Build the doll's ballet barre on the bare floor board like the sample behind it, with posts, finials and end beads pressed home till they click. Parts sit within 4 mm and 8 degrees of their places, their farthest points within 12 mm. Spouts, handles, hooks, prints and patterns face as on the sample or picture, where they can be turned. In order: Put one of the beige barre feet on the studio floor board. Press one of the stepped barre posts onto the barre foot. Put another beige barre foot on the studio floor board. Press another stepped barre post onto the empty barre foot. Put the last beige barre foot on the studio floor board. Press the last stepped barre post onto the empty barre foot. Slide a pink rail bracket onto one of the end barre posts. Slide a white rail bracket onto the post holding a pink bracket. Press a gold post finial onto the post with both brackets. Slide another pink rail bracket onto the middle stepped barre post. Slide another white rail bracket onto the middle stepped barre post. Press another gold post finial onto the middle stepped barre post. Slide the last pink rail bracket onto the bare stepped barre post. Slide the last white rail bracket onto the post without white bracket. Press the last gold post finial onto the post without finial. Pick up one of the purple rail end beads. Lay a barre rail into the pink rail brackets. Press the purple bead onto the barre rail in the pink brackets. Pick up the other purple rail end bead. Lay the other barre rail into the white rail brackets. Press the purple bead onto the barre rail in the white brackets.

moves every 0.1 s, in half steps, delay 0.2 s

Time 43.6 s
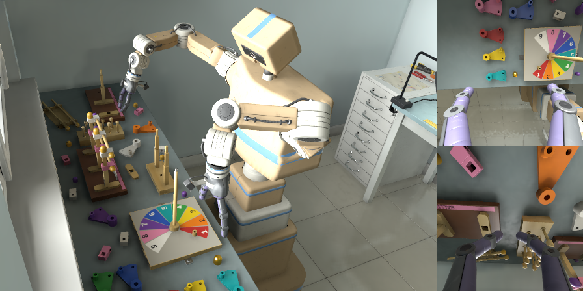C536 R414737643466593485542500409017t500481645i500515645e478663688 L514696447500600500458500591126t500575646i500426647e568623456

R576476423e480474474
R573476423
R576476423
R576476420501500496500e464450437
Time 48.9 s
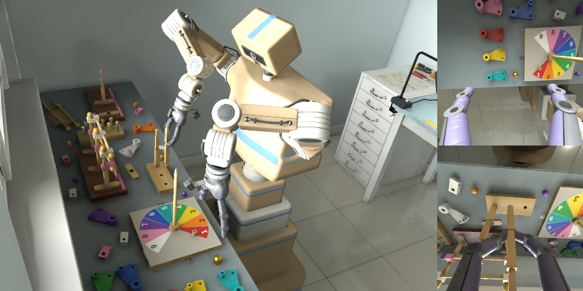C536 R472716562469594483544499410005t500490645i500512646e475625616 L514697447500600500458500591126t500575646i500426647e568623456

R460498606e480510613
R453498606e486520622
R445496602
R442496600502502501500
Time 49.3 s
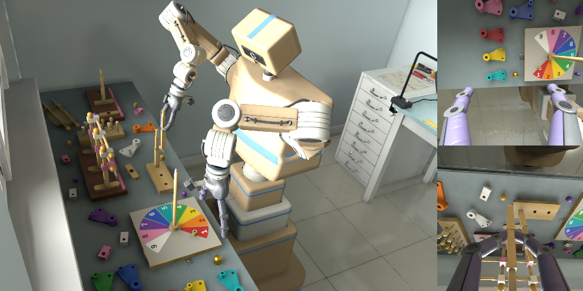C536 R465716582469594484544499410005t500490645i500512646e471626635 L514697447500600500458500591126t500575646i500426647e568623456

R438498599
R437496596
R438496592e525550595
R437496593e531548582
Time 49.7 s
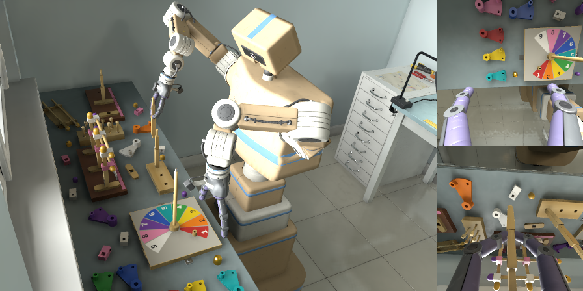C536 R452716603469594484544499410005t500490645i500512646e472635663 L514696447500600500458500591126t500575646i500426647e568623456

R434496593502502501500
R434496591
R430496590502502501500
R426494587i500454464
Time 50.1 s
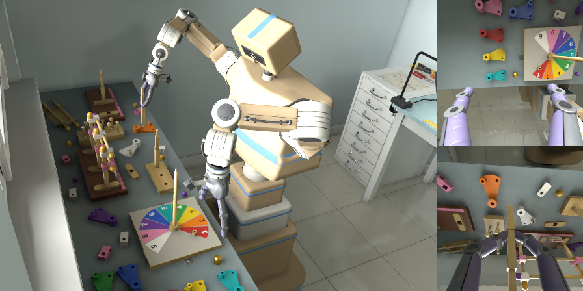C536 R439716623469594484543498410005t500490645i500512646e478646682 L514696447500600500458500591126t500575646i500426647e568623456

R423494582
R414494577e495494493
R406494568503502503500e481482476
R403492555e468478461
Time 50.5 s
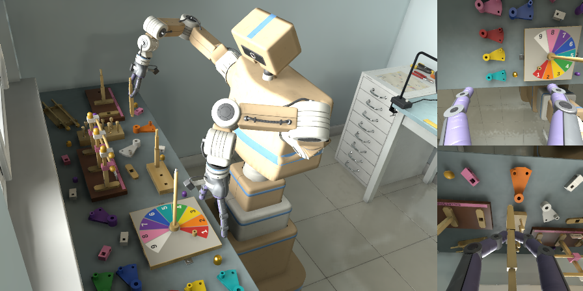C536 R420716644470594484543498410005t500490645i500512646e482653688 L514696447500600500458500591126t500575646i500426647e568623456

R401500549
R409508539
R434516524502502504500
R461520512
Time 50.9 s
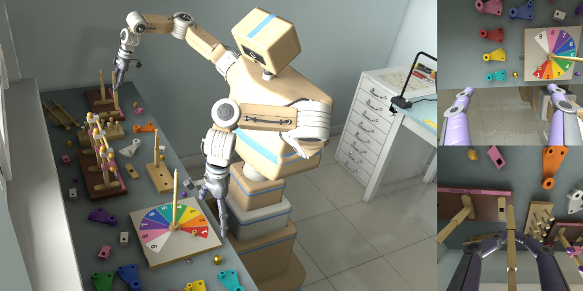C536 R403717654470594484543498410005t500490645i500512646e476650682 L514696447500600500458500591126t500575646i500426647e568623456

R485512503
hold
R501496498
hold
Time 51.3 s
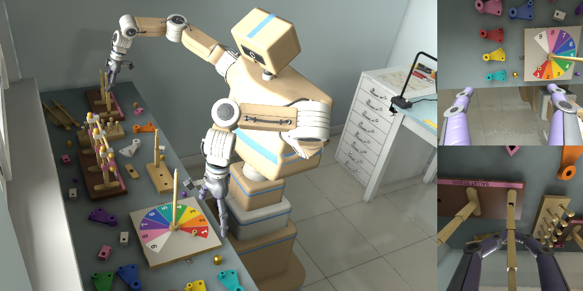C536 R395721657469594485542499409005t500490645i500512646e471651675 L514696447500600500458500591126t500575646i500426647e568623456

hold
hold
R504494495
R505494494
hold
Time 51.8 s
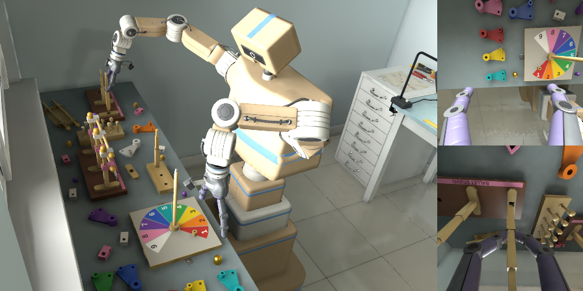C536 R395721657468594485542500409005t500490645i500512646e471651675 L514696447500600500458500591126t500575646i500426647e568623456

hold
R503504500498498499500
R502510501496496499500
R502506501496498499500
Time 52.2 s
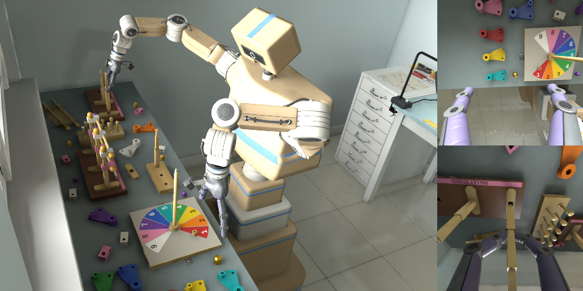C536 R395721656469594484543499410005t500490645i500512646e471651675 L514696447500600500458500591126t500575646i500426647e568623456

R503500500
hold
hold
R503502500500498500500e494512495
R503510503497498500500
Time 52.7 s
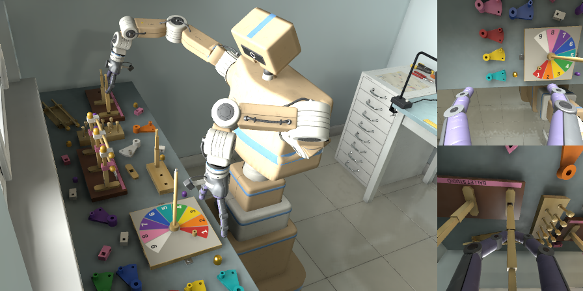C536 R395722656470594482543497410005t500490645i500512646e471652675 L514696447500600500458500591126t500575646i500426647e568623456

R503514503
R503512500
R506512499
R504512498
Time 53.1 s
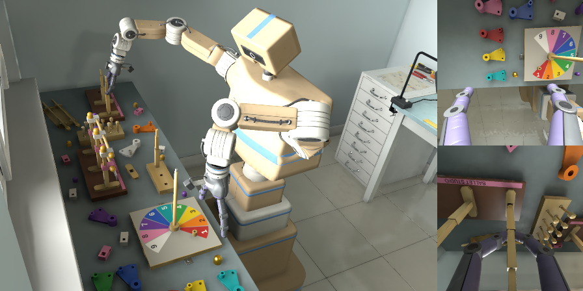C536 R395725657470593481544496410005t500490645i500512646e470655676 L514696447500600500458500591126t500575646i500426647e568623456

R504514498
R503514500
R503512500
R501512498
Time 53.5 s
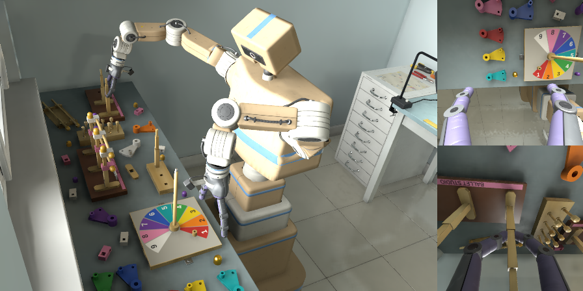C536 R395728657470593481544496410005t500490645i500512646e470656677 L514696447500600500458500591126t500575646i500426647e568623456

R504516498
R503524500
R502530501t500530482
R501532498t500532479i500455466
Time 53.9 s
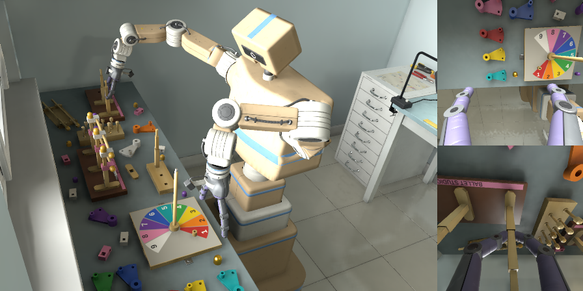C536 R395730656469593481544496410004t500490645i500511646e470658677 L515696447500600500458500591126t500575646i500426647e568623456

R500532500
Ri500457468
hold
hold
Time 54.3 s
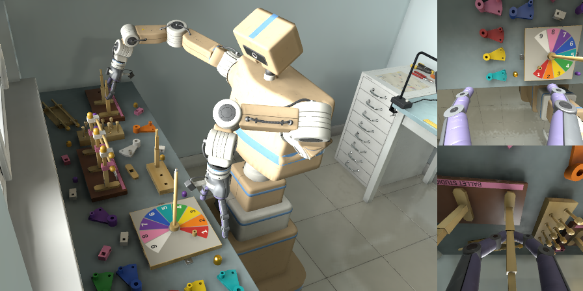C536 R395731656468593480544496410004t500489645i500510644e470658676 L515697447500600500458500591126t500575646i500426647e567623456

R503514500 L484488497498500506500
R504498498t500526486i500465479 L470478489494500513500
R503494497t500509496i500486494 L454466481490500522500
Rt500499500i500501500 L442458473486500530500
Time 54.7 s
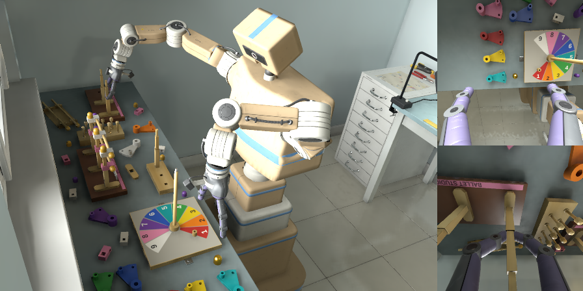C536 R395731656469593480544496410004t500489645i500510644e470658676 L512696446497600499458500591126t500575646i500426647e567623456

Rt500497500i500502500 L437456469483500533500
R503494500t500496500i500504500 L440458469485500531500
R494488495t500494500i500506500 L452466476487500526500
R483478489t500492500i500508500 L468476482490500518500
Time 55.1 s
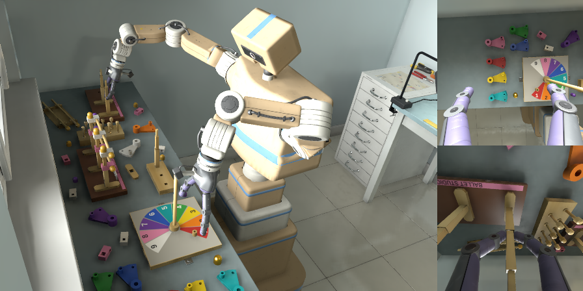C536 R394730656470593481544496410010t500486645i500513645e470658676 L499687440477597489458500591126t500575646i500426647e569622457

R476466485t500489501i500512501 L485488490496500512500
R471450484500500503500 L498496496499500504500
R476422485i500507501
R486398489
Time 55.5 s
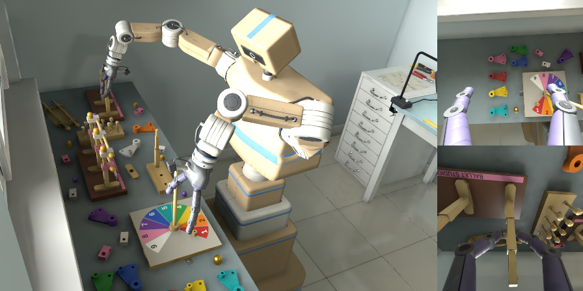C536 R390726654470593481544496410029t500476646i500522646e467656671 L492683437466593484458500591126t500575646i500426647e570622456

R510398485503494500500
R532414477506484499500
R563442464508470496500
R589464451509456495500
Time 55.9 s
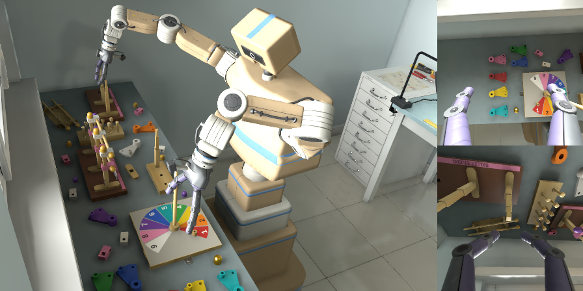C536 R388706651469593481547497412037t500473646i500526646e464647659 L492683437466593484458500591126t500575646i500426647e570622456

R605486444509448495500e540476558 L503498503
R609500439509444495500e539478547
R610508438508444494500e528488533
R611510436506444492500e518498525
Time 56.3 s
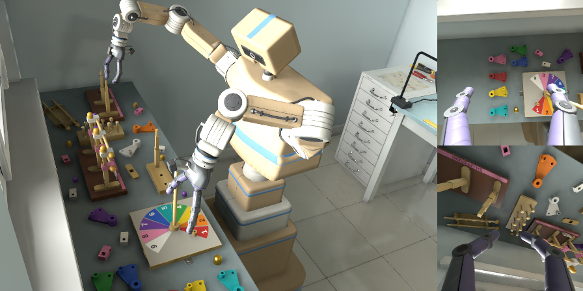C536 R406700640478595479573501432037t500473646i500526646e472639669 L492683437466593484458500591126t500575646i500426647e570622456

R611512436505444494500e512502520
R610512438502444494500e508502512
R609510439499444494500
R607510438498442496500
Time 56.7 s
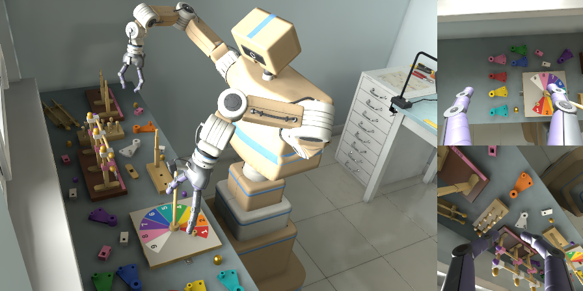C536 R429702626490597478594502466037t500473646i500527646e477638676 L492683437466593484458500591126t500575646i500426647e570622456

R607510438497442495500
R609512436497442495500
R606516429494442495500e489490478
R592522425493444497500e478494467
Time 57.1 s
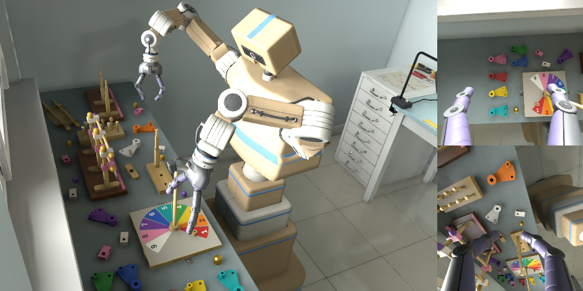C536 R455705611503597476599500513037t500473646i500527646e478638676 L492683437466593484458500591126t500575646i500426647e570622456

R563534420491452495500
R529548413491460495500
R488558410493470497500
R456564415494482498500
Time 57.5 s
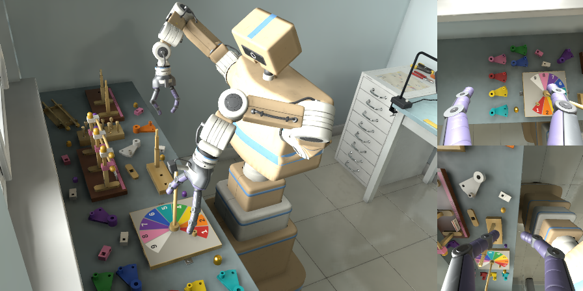C536 R468712594514596475588500547037t500473646i500527646e471637665 L492683437466593484458500591126t500575646i500426647e570622456

R435566424496492499500
R425564431
R421564436
R419568434e479540403
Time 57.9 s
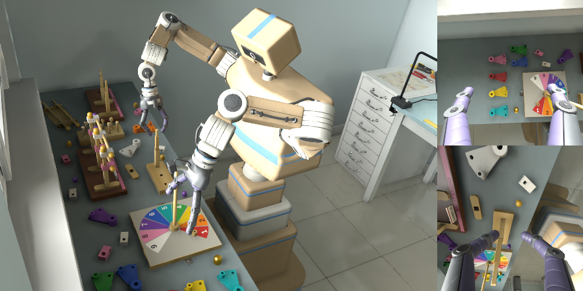C536 R457724580517595475584499554037t500473646i500527646e464641651 L492683437466593484458500591126t500575646i500426647e570622456

R429568442
R439568448
R461558463
R481542482
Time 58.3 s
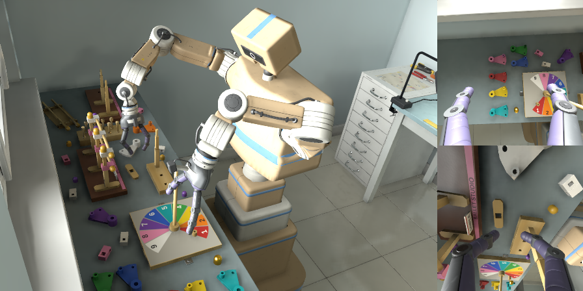C536 R441739566518595475584499554037t500473646i500527646e459649631 L492683437466593484458500591126t500575646i500426647e570622456

R494524492
hold
hold
hold
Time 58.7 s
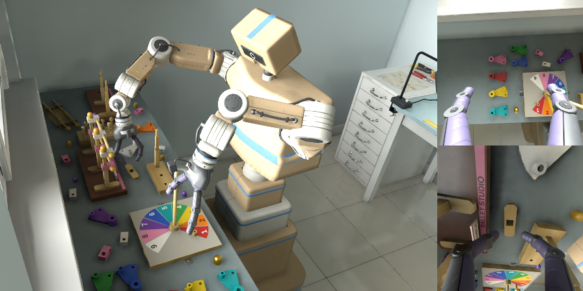C536 R436746562517595474584500554037t500473646i500527646e458657622 L492683437466593484458500591126t500575646i500426647e570622456

hold
R502498504
R502498507 L502496504
L502494504
hold
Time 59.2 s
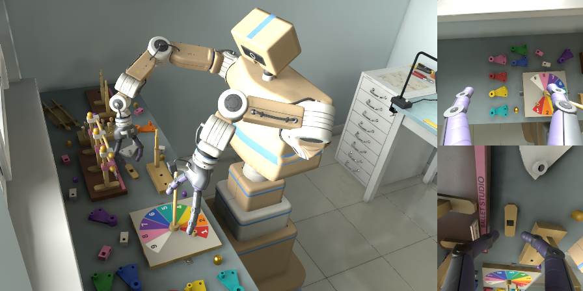C536 R436747563517595474584500554037t500473646i500527646e458657623 L492683437466593484458500591126t500575646i500426647e570622456

R502498501
L503498503
R502500501
R503512500
R504528498500498500500
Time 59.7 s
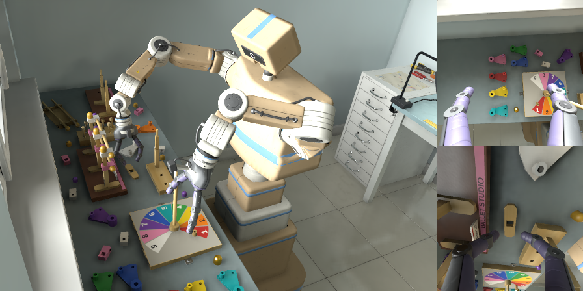C536 R436747563517595474584500554037t500473646i500527646e458657623 L492683437466593484458500591126t500575646i500426647e570622456

R505538497
R505538497
R505530497
R506522499
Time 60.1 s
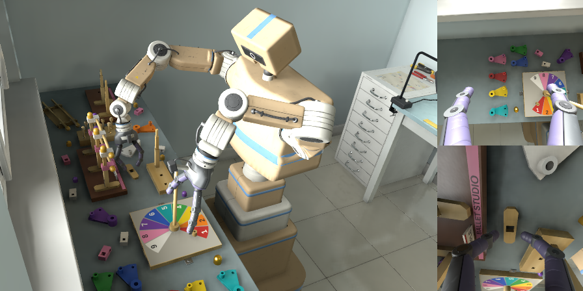C536 R437754562517595474584500555037t500473646i500527646e458662621 L492683437466593484458500591126t500575646i500426647e570622456

hold
R502502501
hold
Rt500505500i500495500
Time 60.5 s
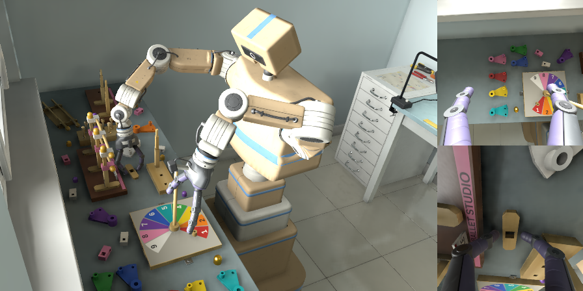C536 R437757561517595474584500555037t500473646i500527646e457664620 L492683437466593484458500591126t500575646i500426647e570622456

hold
Rt500505500
Rt500505500i500495500
Rt500505500i500495500
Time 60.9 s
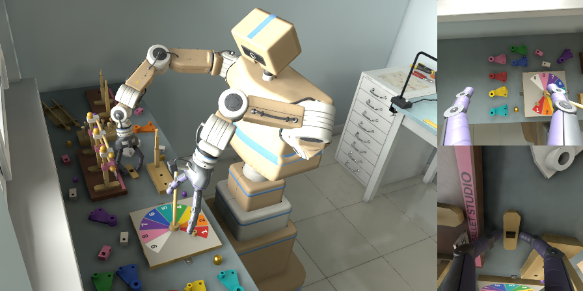C536 R437757561517595474584500555031t500476646i500524646e458664620 L492683437466593484458500591126t500575646i500426647e570622456

Rt500506500
Rt500506500i500495500
Rt500502499i500499500
Rt500504498i500494498
Rt500507497i500490496
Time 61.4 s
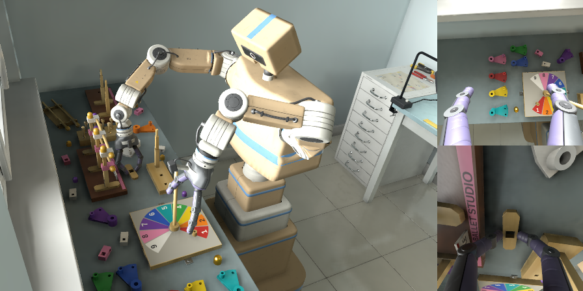C536 R437757561516595474584501555023t500479647i500519647e457664620 L492683437466593484458500591126t500575646i500426647e570622456

Rt500510496i500487495
R503500505t500510497i500488496
Rt500509497
hold
hold
